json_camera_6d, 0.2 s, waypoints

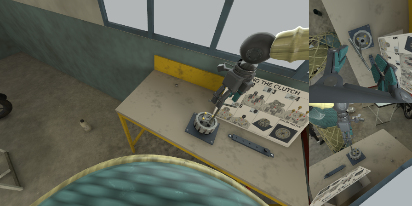R 302 -15 565, 0 63 78, 91 -32 25, 76. Base. Camera 728, 0 -63 -77
{"arm": {"position": [0.302, -0.015, 0.565], "rotation": [-0.413, -0.710, 0.571, 0.911, -0.325, 0.255], "gripper": 0.076}, "base": [0.000, 0.000, 0.000]}

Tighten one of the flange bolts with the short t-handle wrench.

{"arm": {"position": [0.302, -0.015, 0.565], "rotation": [-0.408, -0.711, 0.572, 0.913, -0.321, 0.252], "gripper": 0.076}, "base": [0.000, 0.000, 0.000]}
